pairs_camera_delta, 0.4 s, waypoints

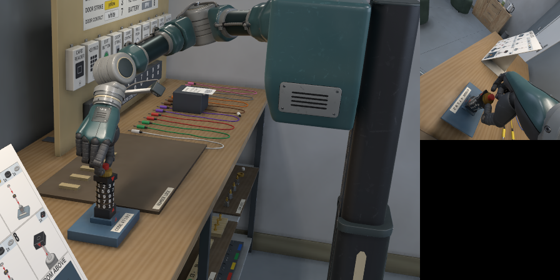R -221 68 1221, -8 95 31, -13 29 -95, 19, tips 16 23 106, 17 71 108, 6 43 74, -10 41 66, -21 39 60. Base. Camera 605, 6 -94 -32

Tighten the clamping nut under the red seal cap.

position x=+2 y=+2 z=+1 rotation rx=+0.0 ry=+0.1 rz=+0.0 grip=-19 thumb thumb_x=+1 thumb_y=+5 thumb_z=-1 index index_x=+1 index_y=-5 index_z=-2 middle middle_x=+0 middle_y=+0 middle_z=-1 ring ring_x=+0 ring_y=+0 ring_z=-1 little little_x=+0 little_y=+0 little_z=-1 | base forward=+0 left=+0 turn_left=+0.1
